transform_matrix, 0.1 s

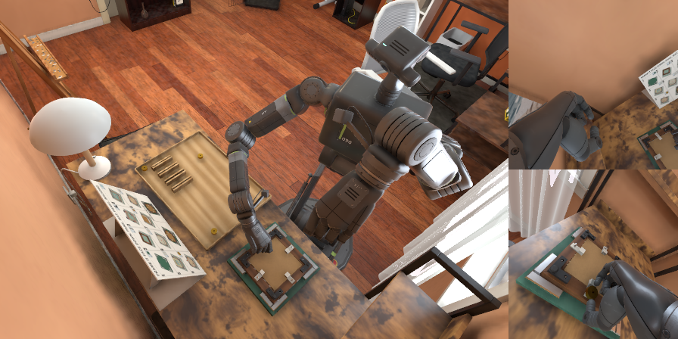R 459 -126 54, 1 -1 -100, 23 97 -1, 16, tips 16 25 107, 17 69 108, 6 43 73, -10 41 65, -22 39 59. L 581 34 621, 0 0 -100, -97 25 0, 6, tips 17 -32 106, 18 -62 108, 6 -43 74, -10 -41 66, -22 -39 59. Base. Camera 893 35 1145, -53 -27 -81, -56 82 8
right matrix: -0.973 0.230 0.005 0.459 0.230 0.973 -0.011 -0.126 -0.007 -0.009 -1.000 0.054; gripper: 0.016; thumb: 0.016 0.025 0.107; index: 0.017 0.069 0.108; middle: 0.006 0.043 0.073; ring: -0.010 0.041 0.065; little: -0.022 0.039 0.059
left matrix: -0.249 -0.969 0.001 0.581 -0.969 0.249 0.004 0.034 -0.004 0.000 -1.000 0.621; gripper: 0.006; thumb: 0.017 -0.032 0.106; index: 0.018 -0.062 0.108; middle: 0.006 -0.043 0.074; ring: -0.010 -0.041 0.066; little: -0.022 -0.039 0.059
base: 0.000 0.000 0.000

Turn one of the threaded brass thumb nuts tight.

right matrix: -0.965 -0.262 0.000 0.459 -0.262 0.965 0.003 -0.123 -0.001 0.003 -1.000 0.055; gripper: 0.009; thumb: 0.017 0.030 0.107; index: 0.018 0.064 0.108; middle: 0.006 0.043 0.074; ring: -0.010 0.040 0.066
left matrix: -0.249 -0.969 0.001 0.581 -0.969 0.249 0.004 0.034 -0.004 0.000 -1.000 0.620; thumb: 0.017 -0.032 0.107; index: 0.017 -0.062 0.108; little: -0.021 -0.039 0.059
